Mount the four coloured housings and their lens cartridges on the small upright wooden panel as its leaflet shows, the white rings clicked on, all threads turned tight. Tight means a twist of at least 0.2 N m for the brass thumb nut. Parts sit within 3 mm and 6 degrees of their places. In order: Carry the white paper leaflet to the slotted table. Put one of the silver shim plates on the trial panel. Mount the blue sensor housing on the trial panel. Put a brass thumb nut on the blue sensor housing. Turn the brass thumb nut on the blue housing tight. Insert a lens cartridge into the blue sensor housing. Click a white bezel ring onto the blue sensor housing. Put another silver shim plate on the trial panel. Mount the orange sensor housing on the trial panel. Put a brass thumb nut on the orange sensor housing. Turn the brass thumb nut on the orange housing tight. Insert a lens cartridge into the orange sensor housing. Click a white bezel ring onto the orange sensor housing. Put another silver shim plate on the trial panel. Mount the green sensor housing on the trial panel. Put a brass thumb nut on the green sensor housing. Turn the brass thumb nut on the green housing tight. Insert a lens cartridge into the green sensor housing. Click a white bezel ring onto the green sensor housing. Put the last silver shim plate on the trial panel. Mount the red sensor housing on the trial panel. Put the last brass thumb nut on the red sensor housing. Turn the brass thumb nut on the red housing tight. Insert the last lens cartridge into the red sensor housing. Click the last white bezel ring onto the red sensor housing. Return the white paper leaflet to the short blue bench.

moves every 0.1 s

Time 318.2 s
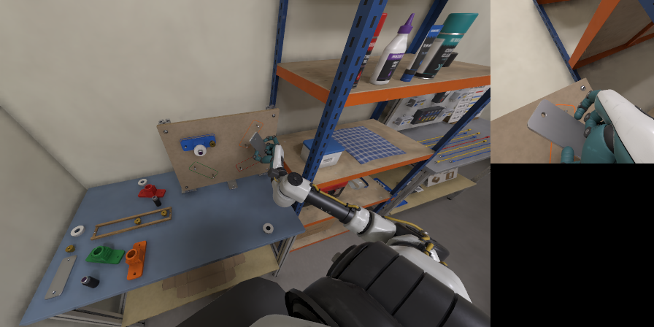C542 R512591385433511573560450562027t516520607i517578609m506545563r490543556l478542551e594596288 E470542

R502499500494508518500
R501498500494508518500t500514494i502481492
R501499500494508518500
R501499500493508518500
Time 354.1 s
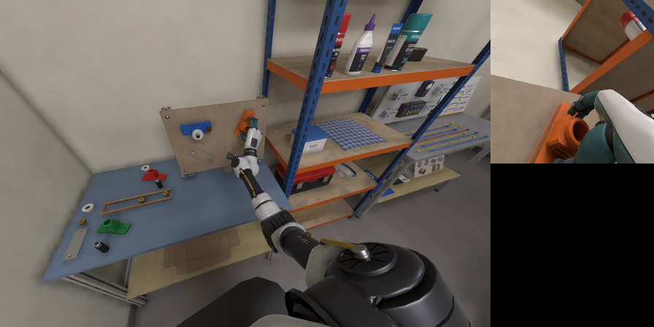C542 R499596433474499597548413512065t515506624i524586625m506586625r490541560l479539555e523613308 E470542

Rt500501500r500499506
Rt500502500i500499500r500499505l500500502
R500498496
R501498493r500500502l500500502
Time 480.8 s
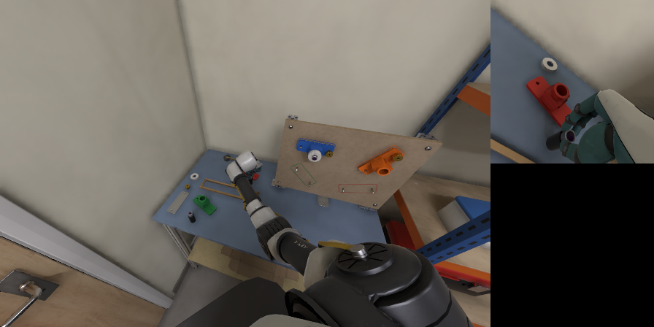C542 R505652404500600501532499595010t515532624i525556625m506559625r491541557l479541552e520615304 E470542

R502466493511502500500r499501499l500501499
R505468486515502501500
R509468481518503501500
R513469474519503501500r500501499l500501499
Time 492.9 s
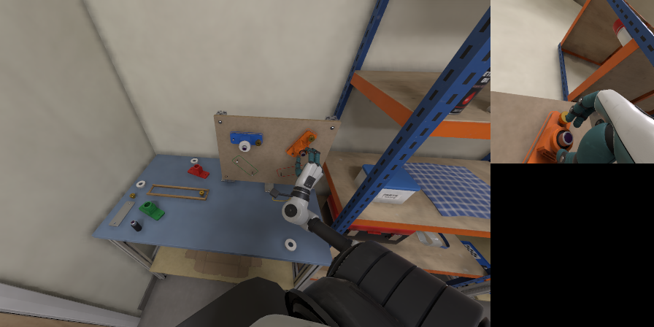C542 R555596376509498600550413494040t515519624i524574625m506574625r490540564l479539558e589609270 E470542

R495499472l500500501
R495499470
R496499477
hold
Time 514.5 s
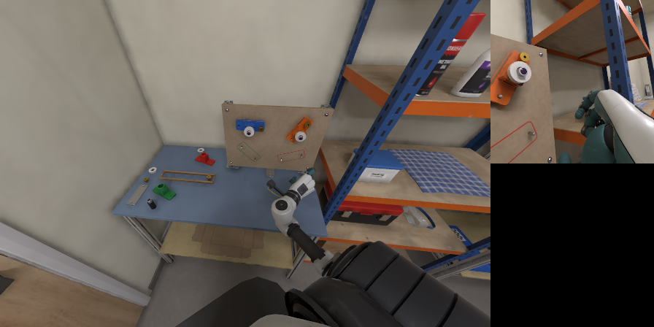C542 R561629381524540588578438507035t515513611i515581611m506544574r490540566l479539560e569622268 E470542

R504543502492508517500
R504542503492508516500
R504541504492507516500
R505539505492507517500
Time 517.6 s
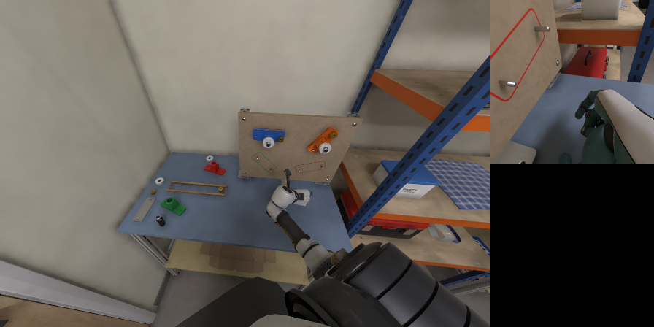C542 R566666384507577564599500489035t515512611i515581611m506544574r490540566l479539560e558624279 E470542

B537508500
B530506500
B521504500
B512502500
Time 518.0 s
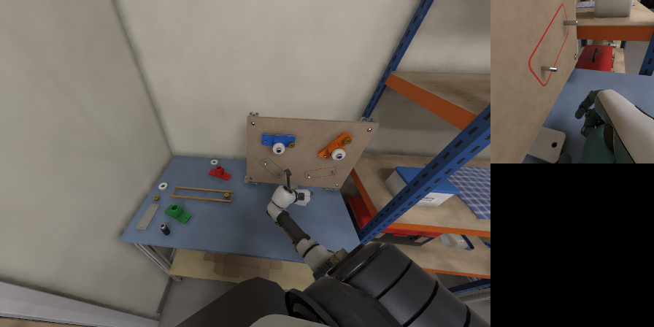C542 R567666383507577564599500489035t515512611i515581611m506544574r490540566l479539560e560624277 E470542

hold
hold
hold
hold
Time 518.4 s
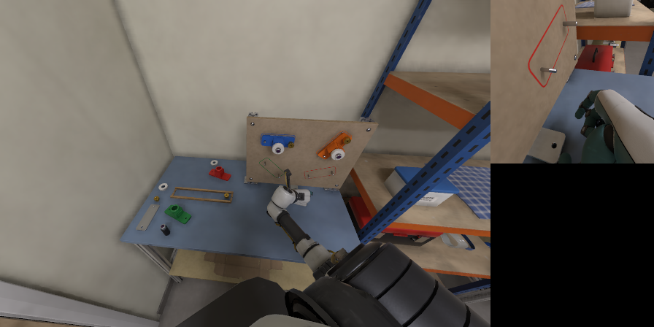C542 R566665384507576564599500489035t515512611i515581611m506544574r490540566l479539560e558624279 E470542

hold
hold
hold
hold
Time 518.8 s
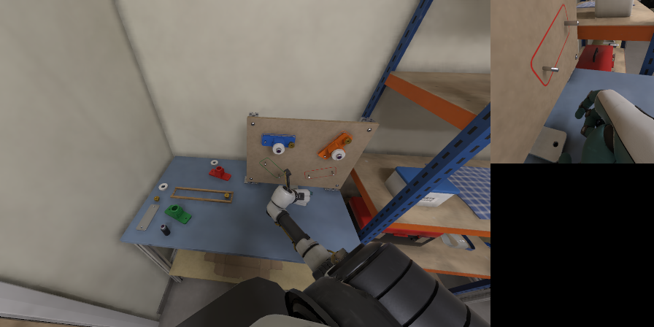C542 R566666384507577564599500489035t515512611i515581611m506544574r490540566l479539560e558624279 E470542

R499498499
R496497500
R493495502500499500500
hold
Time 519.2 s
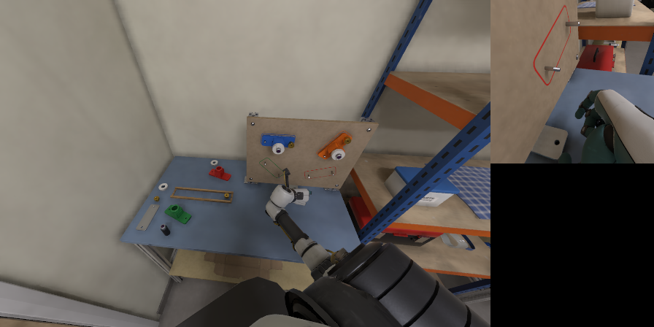C542 R564665385507577564599500490035t515512611i515581611m506544574r490540566l479539560e557625279 E470542

R497497501
hold
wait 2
R500503504
R500507509
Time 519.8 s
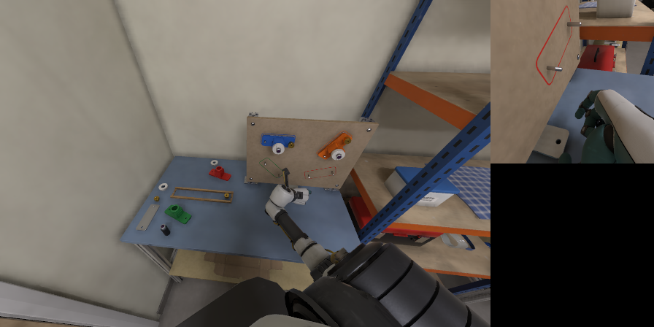C542 R564665385506577564600500490035t515512611i515581611m506544574r490540566l479539560e557625280 E470542

R500510513500501500500
R500510514
R500510514
R501509512
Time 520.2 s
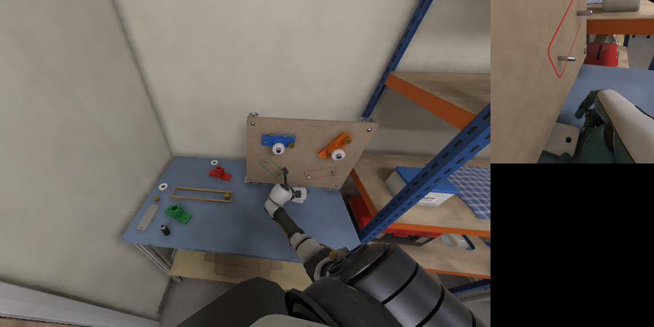C542 R565670391507577564599500489035t515512611i515581611m506544574r490540566l479539560e553624285 E470542

R500505507
hold
hold
hold
R500499499
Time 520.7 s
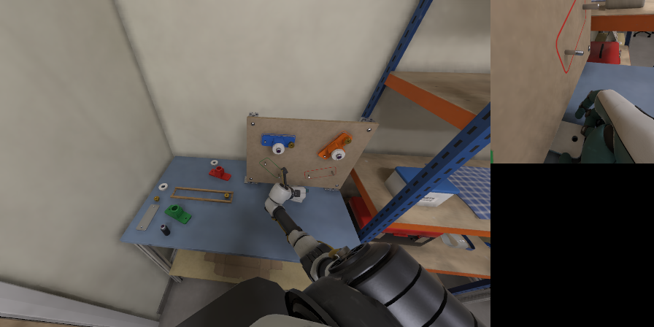C542 R565671393507577564599500489035t515512611i515581611m506544574r490540566l479539560e551624287 E470542

R500501499
R500502500
R499503500
R499503499
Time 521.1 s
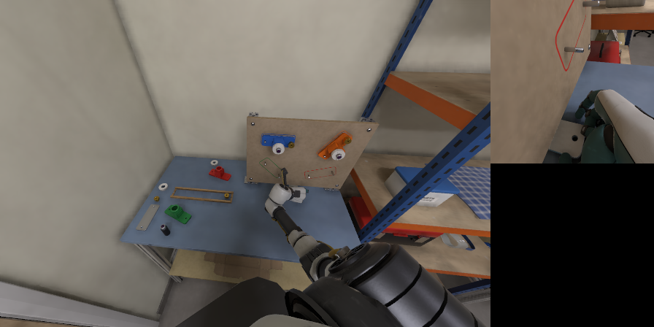C542 R565673393507577564599500489035t515512611i515581611m506544574r490540566l479539560e551624287 E470542

R499503499
R499503499
R499503500
R500503499
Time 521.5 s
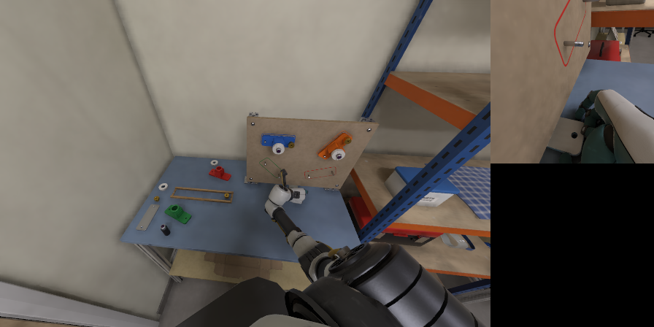C542 R565674393507577564599500489035t515512611i515581611m506544574r490540566l479539560e550624288 E470542

R500498499
hold
R500498500
hold
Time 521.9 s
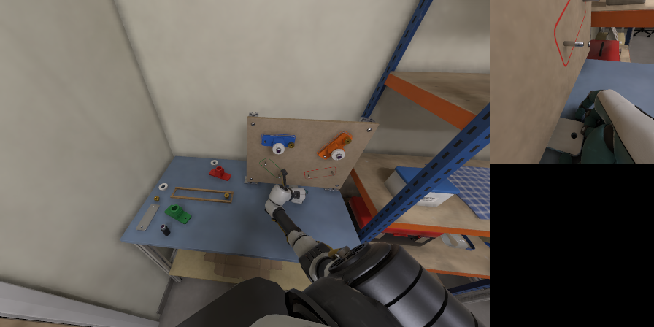C542 R565674393507577564599500489035t515512611i515581611m506544574r490540566l479539560e550624287 E470542

Rl500500499
hold
Rt501505496i501495496
hold
Ri500495497l500500501
Rt500505499i500496500
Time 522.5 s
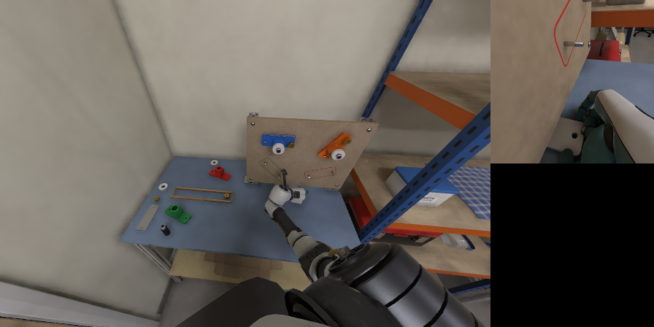C542 R565674393507577564599500489028t516517607i516576608m506544574r490540566l479539560e550624287 E470542

Rt500502500i500499500
Rt500506499i501495499m500500499r500500498l500500499
Rt500510498i501491497m500500497r500500497l501500497
Rt501512497i502488496
Rm500500497r500500497l501501497
Rt501513496m500500497r500500497
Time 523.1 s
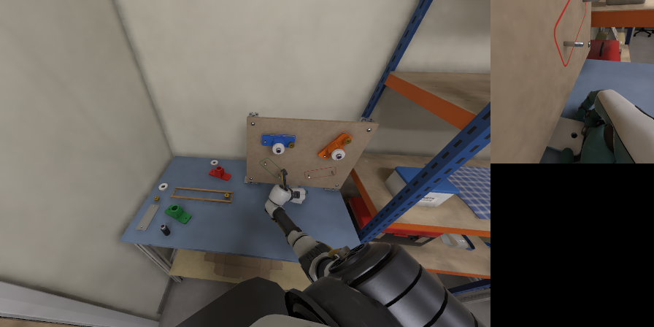C542 R565674393507577564599500489027t517518607i516577608m506544571r490540562l479540556e550624287 E470542

Ri502487495m500500497r500500497l500500498
Rm500500497r500500497l500500498
hold
Rt500512496m500500497r500501497l500501498
hold
Rm500500497l500501498
Rr499501498
hold
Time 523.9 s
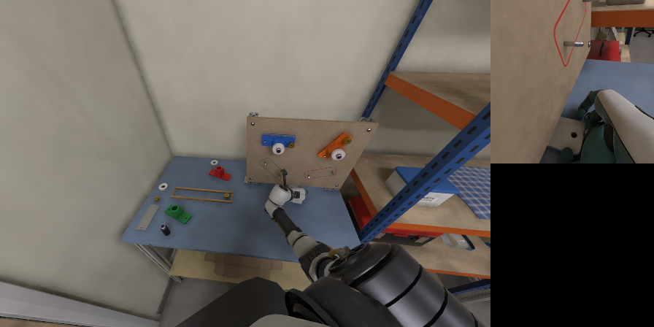C542 R565674393507577564599500489027t517518607i516577608m506544564r491541557l479541552e550624287 E470542

Rm500501499r499501499l500501499
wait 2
R498498489r500502499
R497498479
R496498472
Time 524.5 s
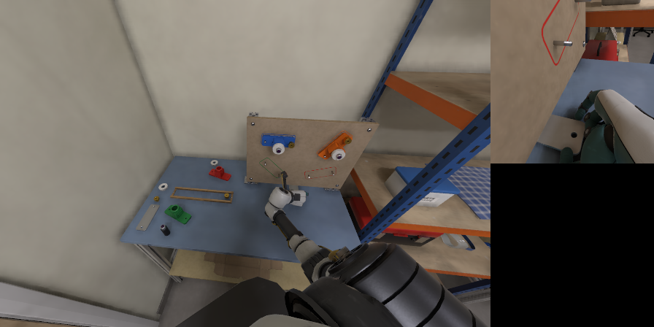C542 R564674388507577564599500489028t517518607i516577608m506545563r490543555l478542551e552625284 E470542

R497498472
R497498472
R497499473
R496499473
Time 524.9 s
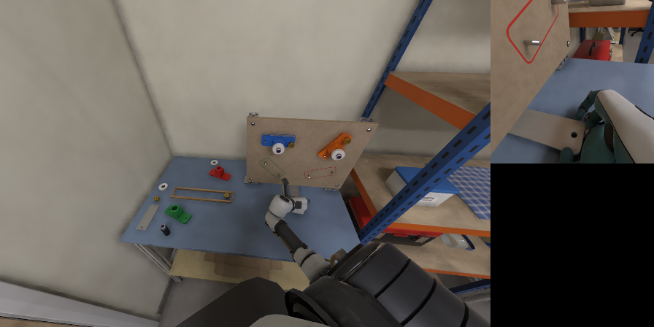C542 R563674377507577564599500489028t517518607i516577608m506545563r490543555l478542551e555626275 E470542

R496498473
R496498473
R497498473
R497499473
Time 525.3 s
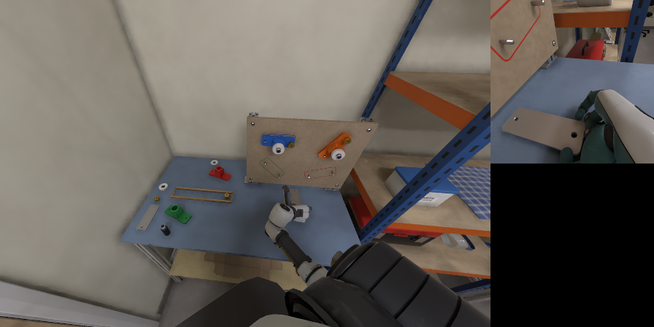C542 R562674367507577564599500489028t517518607i516577608m506545563r490543555l478542551e558627265 E470542

R496499473500500501500
R496498473
R496498473
R496499473
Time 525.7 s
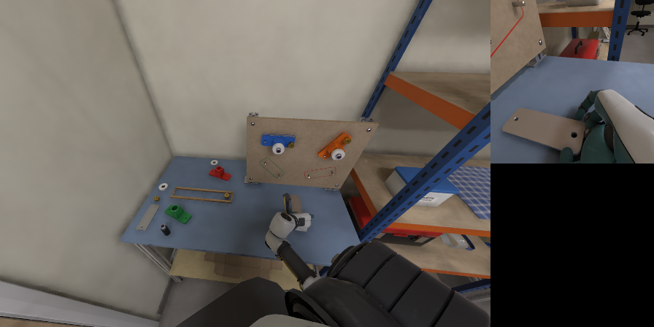C542 R561674356506577564599501489028t517518607i516577608m506545563r490543555l478542551e560627256 E470542

R496499474t499512496
R497498474
R496499473
R496499473
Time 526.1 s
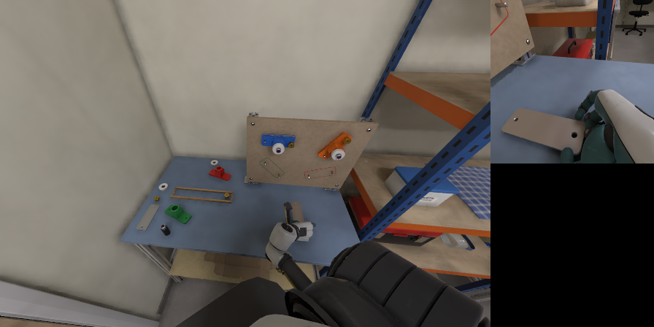C542 R560674346506577564599501489028t517518607i516577608m506545563r490543555l478542551e560626247 E470542

R496499475
R498498484
hold
hold
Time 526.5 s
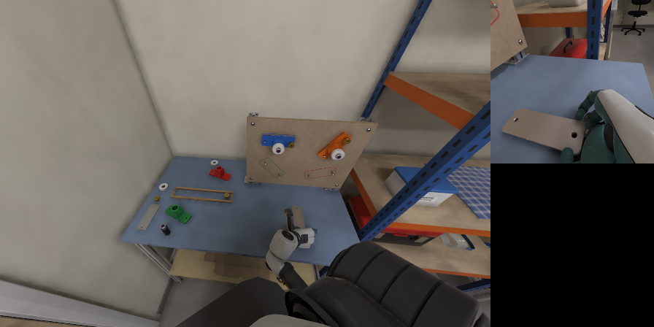C542 R559674341506577564599501489028t516518607i516577608m506545563r490543555l478542551e560625241 E470542

hold
hold
R498499500
R498499501
hold
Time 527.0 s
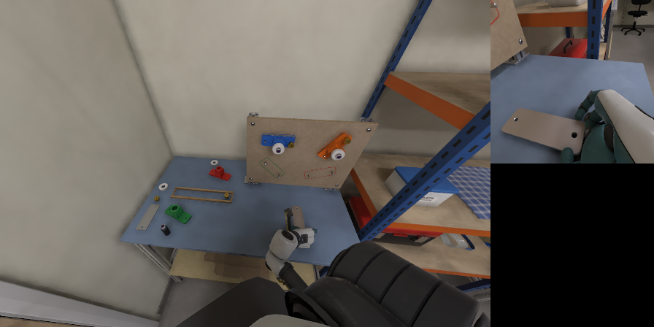C542 R559674341506577564599501489028t516518608i516577608m506545563r490543555l478542551e560625241 E470542

hold
hold
Rt499509498i501490497
Rt500503499i501496499
Rt500499500i500501500
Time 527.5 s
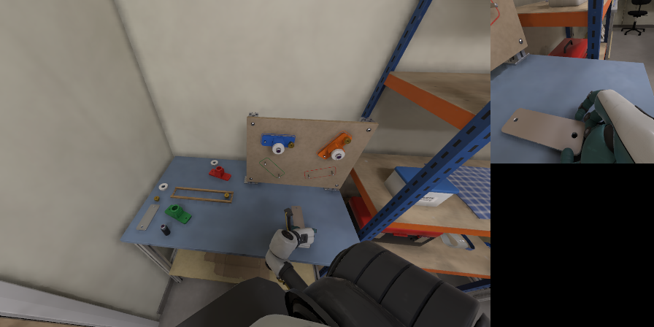C542 R559674341506577564599501489028t516518608i516577608m506545563r490543555l478542551e560625241 E470542

Rt500497502i500504502
Rt499495504i499505504
Rm500499504r500499502l500499501
Rm500500506r500498506l501498505
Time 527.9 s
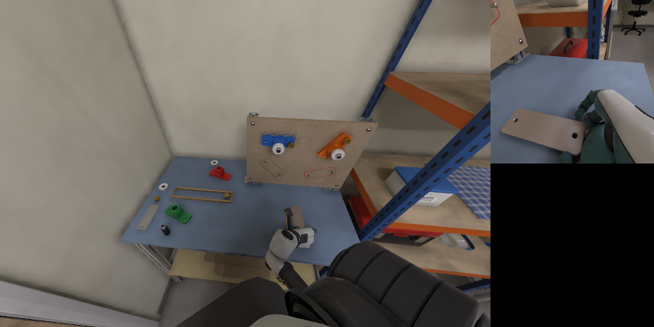C542 R559674341506577564599501489035t515513611i516582612m506544564r490543556l478542551e560625241 E470542

Rt500499500m500500506r500498504l500499503
Rm500500506r500497504l501498505
R498498500i500499499m500499505r500498504l500499504
R498497500
